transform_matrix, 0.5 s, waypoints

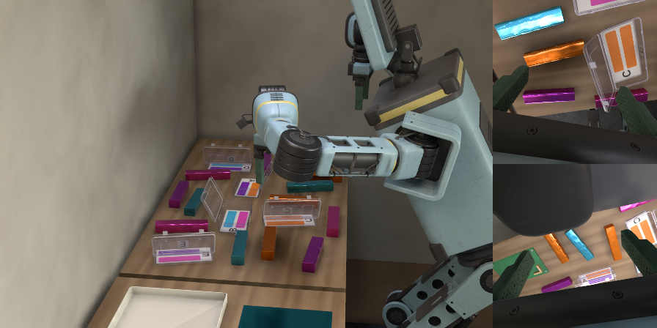R 259 -149 323, 0 0 -100, 0 100 0, 110. L 445 200 203, 0 0 -100, -25 -97 0, 110. Base. Camera -27 1970 950, 27 -89 -37, -96 -29 0
right matrix: -1.000 0.000 0.000 0.259 0.000 1.000 0.001 -0.149 0.000 0.001 -1.000 0.323; gripper: 0.110
left matrix: 0.968 -0.251 -0.002 0.445 -0.251 -0.968 0.004 0.200 -0.003 -0.004 -1.000 0.203; gripper: 0.110
base: 0.000 0.000 0.000

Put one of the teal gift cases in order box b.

left matrix: 0.798 -0.602 -0.003 0.463 -0.602 -0.798 0.003 0.250 -0.004 0.000 -1.000 0.177; gripper: 0.062
